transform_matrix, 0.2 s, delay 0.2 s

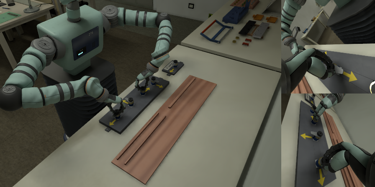R 434 -157 54, -2 -1 -100, 73 69 -2, 17, tips 12 25 104, 20 55 105, 5 54 104. L 436 57 53, 0 0 -100, 51 86 0, 18, tips 13 -25 104, 20 -55 105, 6 -56 105. Base. Camera 991 -681 795, -47 60 -65, 81 58 -5
right matrix: -0.686 0.727 -0.017 0.434 0.727 0.686 -0.012 -0.157 0.003 -0.021 -1.000 0.054; gripper: 0.017; thumb: 0.012 0.025 0.104; index: 0.020 0.055 0.105; middle: 0.005 0.054 0.104
left matrix: -0.859 0.511 0.003 0.436 0.511 0.859 -0.001 0.057 -0.003 0.001 -1.000 0.053; gripper: 0.018; thumb: 0.013 -0.025 0.104; index: 0.020 -0.055 0.105; middle: 0.006 -0.056 0.105
base: 0.000 0.000 0.000

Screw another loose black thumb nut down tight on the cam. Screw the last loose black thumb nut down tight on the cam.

right matrix: 0.070 0.998 -0.001 0.435 0.998 -0.070 0.001 -0.155 0.001 -0.001 -1.000 0.053; gripper: 0.003; thumb: 0.013 0.026 0.104; index: 0.020 0.053 0.105; middle: 0.005 0.053 0.104
left matrix: -0.210 0.978 0.000 0.438 0.978 0.210 0.002 0.056 0.002 0.000 -1.000 0.053; gripper: 0.003; thumb: 0.013 -0.028 0.103; index: 0.020 -0.052 0.105; middle: 0.006 -0.053 0.104
